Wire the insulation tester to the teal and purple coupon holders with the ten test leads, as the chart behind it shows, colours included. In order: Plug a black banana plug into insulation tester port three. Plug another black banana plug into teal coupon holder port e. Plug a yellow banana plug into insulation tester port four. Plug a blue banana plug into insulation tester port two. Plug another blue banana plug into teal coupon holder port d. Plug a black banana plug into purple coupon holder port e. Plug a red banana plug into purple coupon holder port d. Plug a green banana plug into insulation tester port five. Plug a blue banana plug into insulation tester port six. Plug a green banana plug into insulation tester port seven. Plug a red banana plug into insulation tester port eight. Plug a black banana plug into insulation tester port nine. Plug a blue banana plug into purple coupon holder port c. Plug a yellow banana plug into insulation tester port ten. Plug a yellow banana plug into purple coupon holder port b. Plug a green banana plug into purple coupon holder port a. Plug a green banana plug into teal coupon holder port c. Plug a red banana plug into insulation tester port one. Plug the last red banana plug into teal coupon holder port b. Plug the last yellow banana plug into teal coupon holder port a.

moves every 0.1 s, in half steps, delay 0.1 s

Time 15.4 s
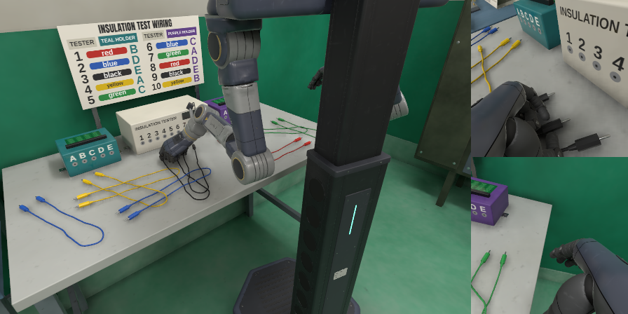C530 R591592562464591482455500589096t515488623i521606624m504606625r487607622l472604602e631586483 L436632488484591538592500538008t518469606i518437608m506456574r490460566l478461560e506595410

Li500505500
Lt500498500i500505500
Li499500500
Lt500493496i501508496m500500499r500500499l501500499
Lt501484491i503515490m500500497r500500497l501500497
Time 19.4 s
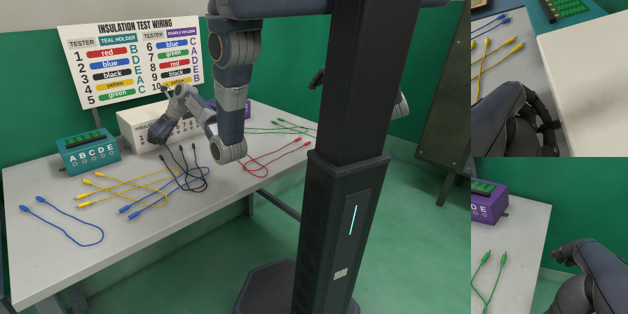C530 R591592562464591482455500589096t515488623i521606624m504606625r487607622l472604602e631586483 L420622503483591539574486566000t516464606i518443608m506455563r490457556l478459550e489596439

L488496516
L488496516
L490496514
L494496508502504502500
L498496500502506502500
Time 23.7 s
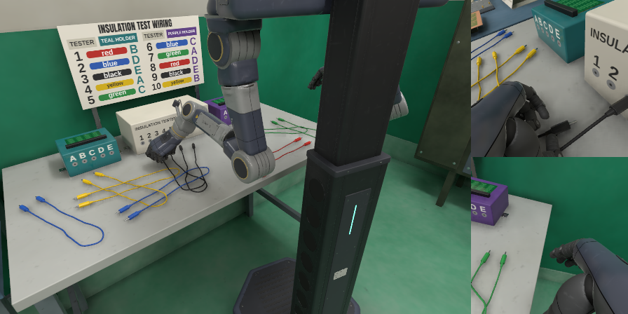C530 R590592562464591482455500589096t515488623i521606624m504606625r487607622l472604602e631586483 L426628481482591536588499547012t517472606i517434608m506456574r490460566l478461559e506596413

L498520502
L500512498
hold
hold
Lt500495500i501505500
hold
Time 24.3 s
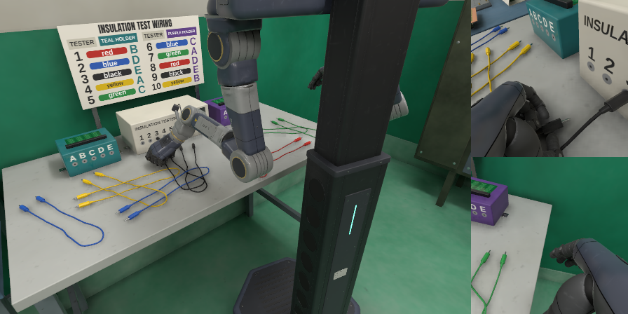C530 R590592562464591482455500589096t515488623i521606624m504606625r487607622l472604602e631586483 L425632482481591536588499547012t518472606i517434607m506456574r490460566l478461559e506596414

hold
Li500505500
hold
Lt499498500i500505500
Lt499497500i500505500
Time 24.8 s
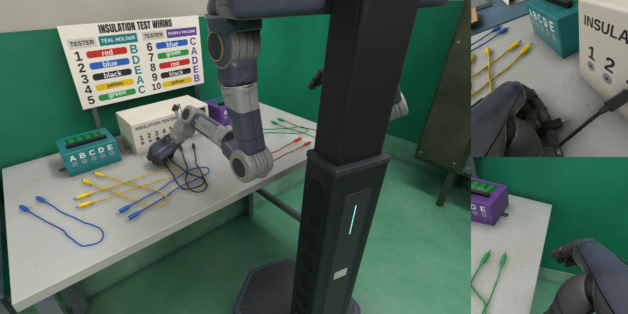C530 R590592562464591482455500589096t515488623i521606624m504606625r487607622l472604602e631586483 L425632482481591536588499547004t518467606i518440607m506456574r490460566l478461559e506596414

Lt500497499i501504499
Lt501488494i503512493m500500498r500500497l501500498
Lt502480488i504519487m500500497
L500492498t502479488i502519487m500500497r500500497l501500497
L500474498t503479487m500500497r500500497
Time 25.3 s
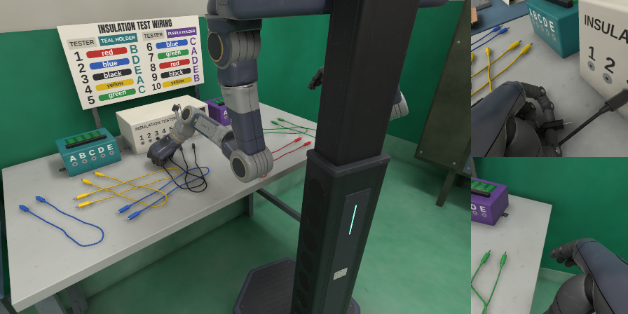C530 R590592562464591482455500589096t515488623i521606624m504606625r487607622l472604602e631586483 L425632482481591536588499547001t518466606i524444608m506456573r490460565l479461559e506596414

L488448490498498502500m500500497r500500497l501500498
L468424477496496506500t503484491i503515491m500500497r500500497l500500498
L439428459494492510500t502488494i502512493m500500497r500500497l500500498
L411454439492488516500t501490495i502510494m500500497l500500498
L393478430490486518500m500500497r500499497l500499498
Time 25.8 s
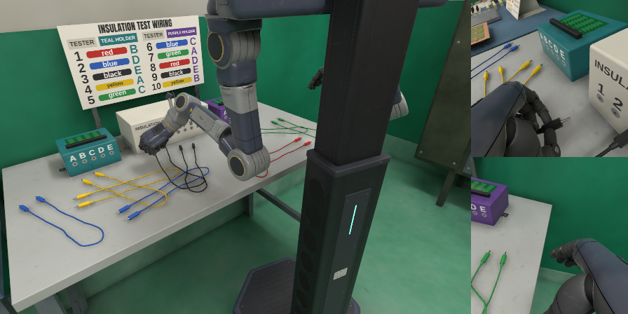C530 R591592562464591482455500589096t515488623i521606624m504606625r487607622l472604602e631586483 L417617477476592533587505550000t517465606i519444608m507456568r490460560l479460555e504597418

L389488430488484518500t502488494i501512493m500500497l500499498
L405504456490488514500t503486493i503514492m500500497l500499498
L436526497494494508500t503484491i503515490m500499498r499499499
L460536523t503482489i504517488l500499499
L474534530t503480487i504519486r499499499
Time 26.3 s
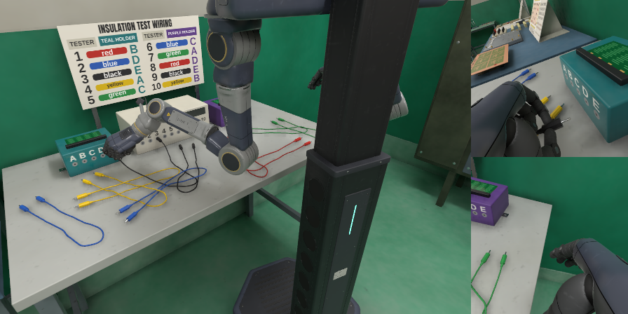C530 R590592562464591482455500589096t515488623i521606624m504606625r487607622l472604602e631586483 L391617464462590521579520558000t517465606i519444608m507456563r490459557l478459552e497598428

L484524522t503478486i504521485r500498499
L494510508t503482489i504518488m500500499l500499499
L498502500t502486493i503514492m500499498r500499498
Lt502490495i502510494r500499499
Lm500499500
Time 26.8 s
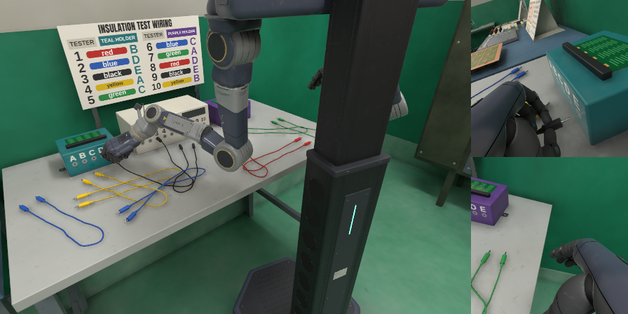C530 R590592562464591482455500589096t515488623i521606624m504606625r487607622l472604602e631586483 L387622469461590521579520558000t517465606i519444608m507455562r490457556l478458551e494598432

Lm500500501
hold
hold
L494502500500494502500
L486504502500490502500
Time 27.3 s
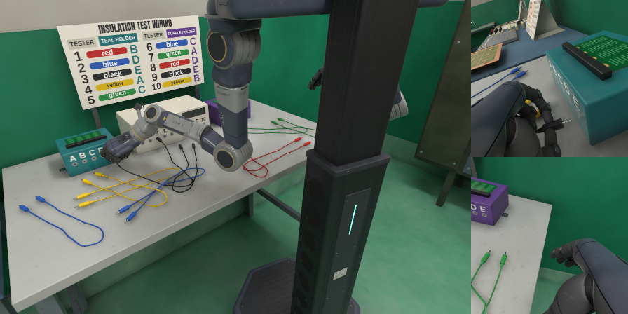C530 R590592562464591482455500589096t515488623i521606624m504606625r487607622l472604602e631586483 L387622469461590521579520558001t517465606i521444608m507454562r490457555l478458550e494598432

L486502506500494500500
L492500508
L496496508
L498494508
L498492508
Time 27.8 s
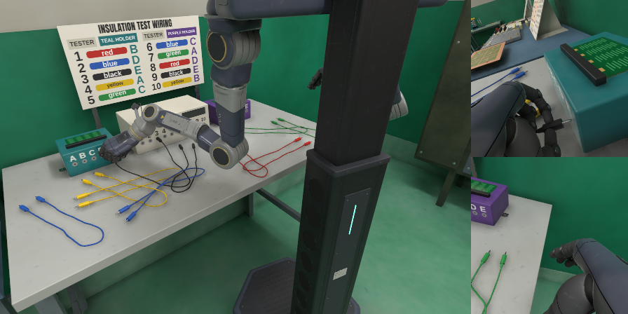C530 R590592562464591482455500589096t515488623i521606624m504606625r487607622l472604602e631586483 L384623471460590519576521561001t517465606i521444608m507454562r490456555l478458550e491597435

L500492512502500502500t502488494i500511493r500500501
L500494510t502486492i501514491m500501501
Lt502484491i501516490
Lt503482489i502518488
Lt504480487i504519486
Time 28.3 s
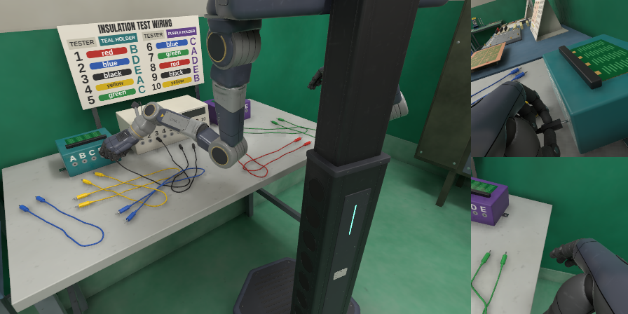C530 R590592562464591482455500589096t515488623i521606624m504606625r487607622l472604602e631586483 L384622473460589519576521562000t516465606i518444608m507455563r490457556l478458550e490597436

Lt505478486i505521485
Lt504478486
L498496504
L494496510i505521484
L490496516
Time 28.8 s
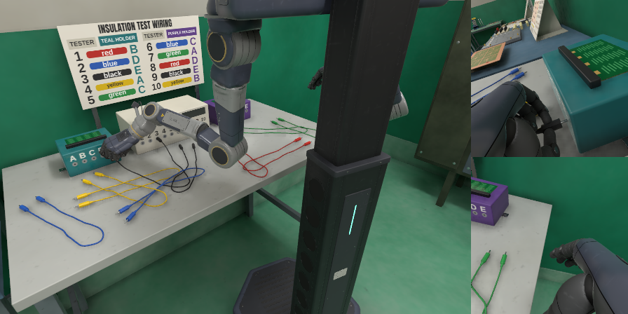C530 R590592562464591482455500589096t515488623i521606624m504606625r487607622l472604602e631586483 L384622473460589519576521562000t516465606i518444608m507455563r490457556l478458550e490597436

L490496518502498502500
L490494520502496502500
L488494522
L488496522
L488498522
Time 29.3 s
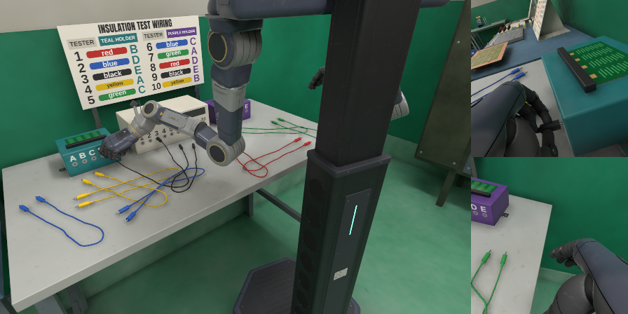C530 R591592562464591482455500589096t515488623i521606624m504606625r487607622l472604602e631586483 L383622474459589518574521564000t514464606i518444608m507455563r490457556l478458550e488596438

L488496524
L488496522
L492498516
L496498510502506500500
L500498502502508500500
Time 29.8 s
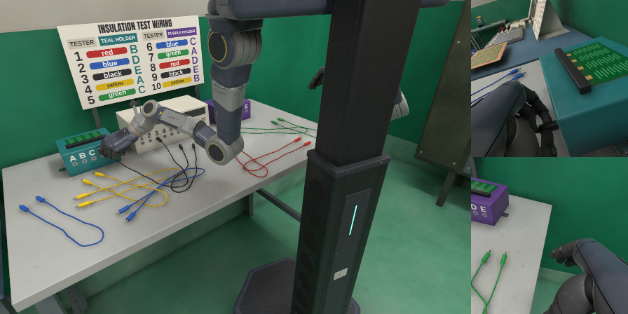C530 R591592562464591482455500589096t515488623i521606624m504606625r487607622l472604602e631586483 L382622475459589518574521564000t513464605i518444608m507455563r490457556l478458550e487596439

L502498498500508502500
L504500496500508502500
hold
hold
L502498498
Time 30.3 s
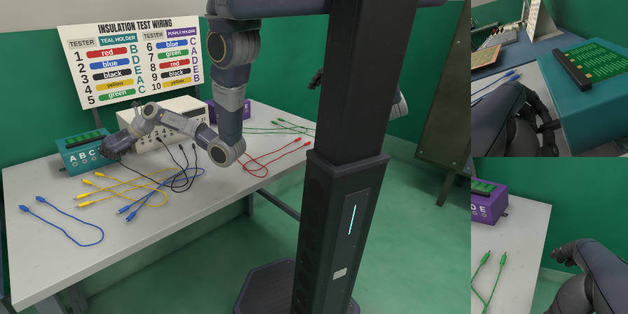C530 R590592562464591482455500589096t515488623i521606624m504606625r487607622l472604602e631586483 L383622475459589521577521560000t515464606i519444608m507455563r490457556l478458550e489597437

hold
Lt503483490i503517489
Lt501494497i501506497
L502498498500500500500t500501500i500499500
Lt500502500i499498500
Lt500503500i500497499
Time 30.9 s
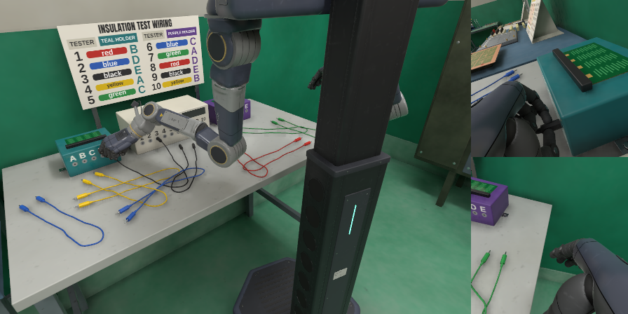C530 R590592562464591482455500589096t515488623i521606624m504606625r487607622l472604602e631586483 L383622475459589521577521560001t515465606i519443609m507455563r490457556l478458550e489597437

Lt500504500i500497499
Lt501508501i499492499m500501505r500502503l500500503
Lt501504500m500502507r500501503l500501504
Li499496500m500502508r500502506l501503506
Lt501499500m500500506r500501503l501504504
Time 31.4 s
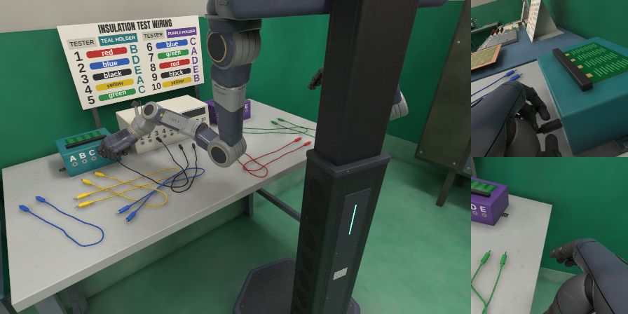C530 R590592562464591482455500589096t515488623i521606624m504606625r487607622l472604602e631586483 L383622475459589521577521560012t516473607i518435608m507457567r490458558l478458553e489597437

L502496498m500499504l501502504
L508480494r500500502
L516462488502498498500
L527448462506492492500m500500501r500500502l500500502
L535448433512482486500r500500502
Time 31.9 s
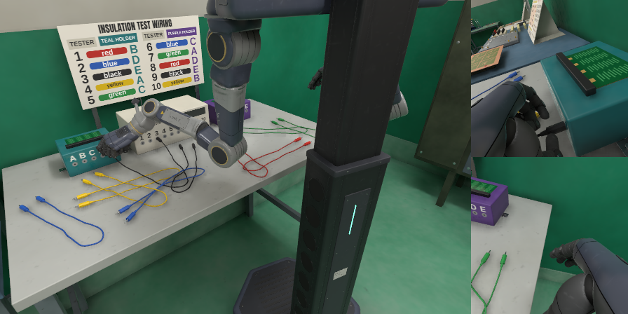C530 R590592562464591482455500589096t515488623i521606624m504606625r487607622l472604602e631586483 L385617474460589521577520561012t517472606i517434608m507456573r490459563l479461558e490597436

L519472426512458488500
L499500432508436492500r500500502
L487512438506428496500r500501501
L483512440506426496500r500501501
L483512438506424498500
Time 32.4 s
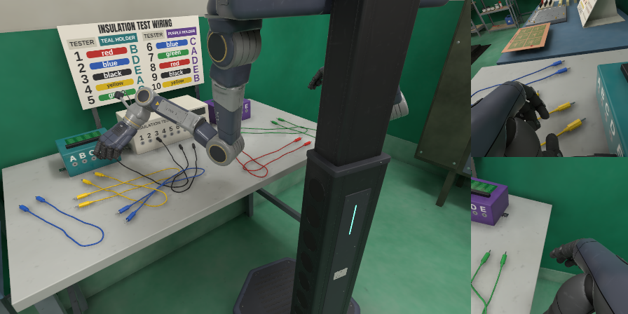C530 R591592562464591482455500589096t515488623i521606624m504606625r487607622l472604602e631586483 L389612457460591514551509586012t517472607i517434608m507457574r490459565l478461560e487596440

L483512438506424498500
L485512438506426498500
L485512440506426500500
L485520442504428502500
L485528448504436502500
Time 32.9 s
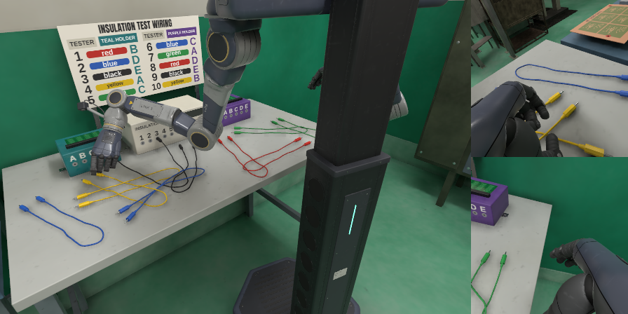C530 R590592562464591482455500589096t515488623i521606624m504606625r487607622l472604602e631586483 L384616438461591488475502597012t517472607i517434608m507457574r490460566l478461560e470588452

L489540466504460500500
L498544484502484500500
L502528496
hold
hold
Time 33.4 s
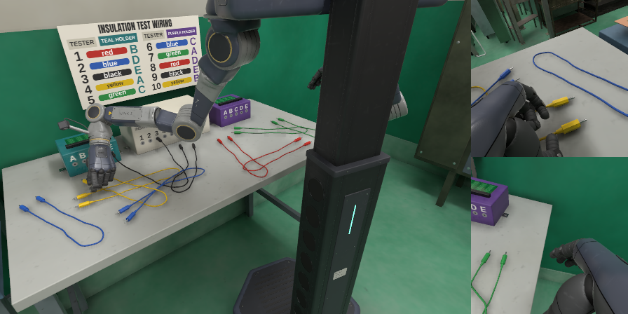C530 R590592562464591482455500589096t515488623i521606624m504606625r487607622l472604602e631586483 L381625430466591478445500584012t517472607i517434608m507457574r490460566l478461560e461583454

hold
L488504490
L478512480500498500500
L476518480
L480522484
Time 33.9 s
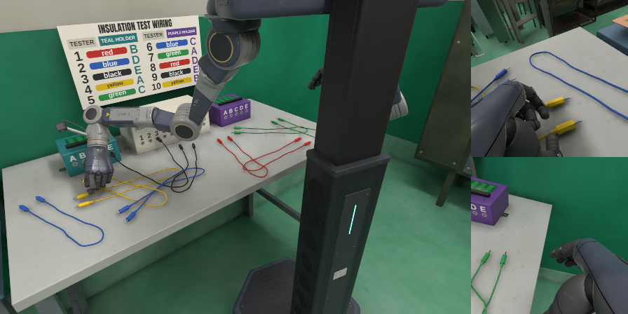C530 R590592562464591482455500589096t515488623i521606624m504606625r487607622l472604602e631586483 L379626429466591478445500583012t517472607i517434608m507457574r490460566l478461560e458581454

L488522490500500500500
L498520496
L502510500
L502502500
hold
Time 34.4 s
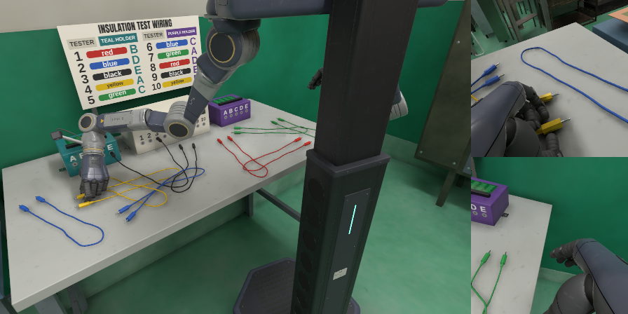C530 R590592562464591482455500589096t515488623i521606624m504606625r487607622l472604602e631586483 L376631427466591477444500583011t517472606i517434608m507457574r490460566l478461560e455580453

hold
Lt500501500
Lt500496500i500505500
hold
Li501505500
Lt500498500i501505500
Lt500498500i501505500
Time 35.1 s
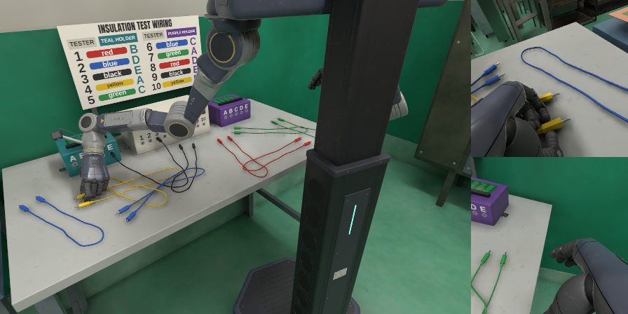C530 R590592562464591482455500589096t515488623i521606624m504606625r487607622l472604602e631586483 L376632427466591477444500583006t518468606i518438608m507457574r490460566l478461560e455580453

Li501505500
Li499500500
Lt500493497i501507496m500500499r500500499l501500499
Lt502485492i503514491m500500497r500500497l501500497
Lt502479487i504519486
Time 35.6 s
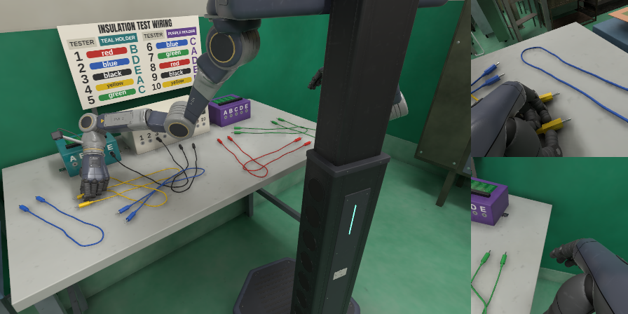C530 R590592562464591482455500589096t515488623i521606624m504606625r487607622l472604602e631586483 L376632427466591477445500583002t518467606i518442607m507456574r490460566l479461560e455580453

L502492498t502484491i503515491m500500497r500500497
L502476498t501487493i502513493m500500497r500500497l501499497
L508454506500506500500t501491496i502509496m500500497
L520432520496514498500m500500497r500500497
L543430543492528496500t502490494i500511494m500500497r500500497l500500498
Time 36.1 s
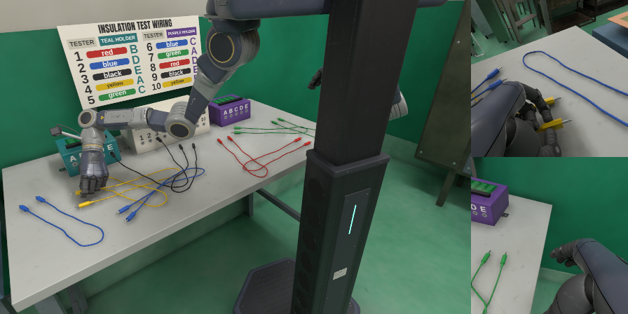C530 R590592562464592482455500589096t515488623i521606624m504606625r487607622l472604602e631586483 L376627427466591478446500584000t517465606i521444607m507456569r490460561l479460555e457581453

L565442567488546494500t502487493i500513493m500500497l500500498
L581458583484558494500t502485491i499514491m500500497r500499497l500500498
L585470589484562496500t504482490i498515490m500500497l500499498
L585480589482562498500t504480488i502518488m500499498
L586488591482562500500t504479486i504519486r499499499
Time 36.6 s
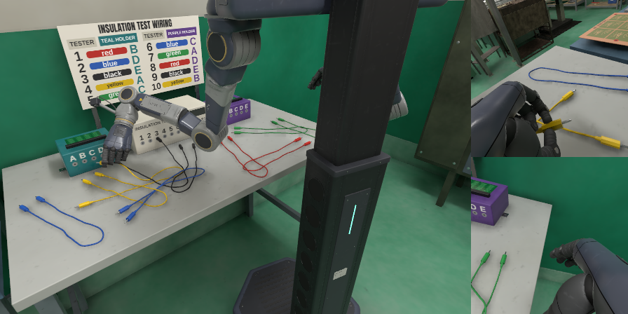C530 R590592562464591482455500589096t515488623i521606624m504606625r487607622l472604602e631586483 L394612447461591484487512598000t517465606i519444607m507456564r491459557l479460552e478592450

L586496591482562502500m500499499l500499499
L586500591482562502500i504519486r499498499
L586504593484564504500
L586506593486564508500
L580510591486560510500
